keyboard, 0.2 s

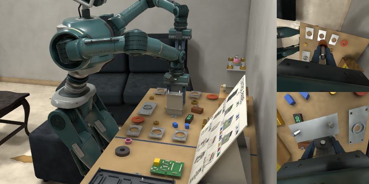R 163 577 1368, 0 100 0, -96 0 29, 54. L 205 414 1607, 0 100 1, 96 1 -29, 18. Base. Camera 649, -1 37 93, 100 3 0

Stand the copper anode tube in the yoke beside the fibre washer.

R> f13 x10 L> x18
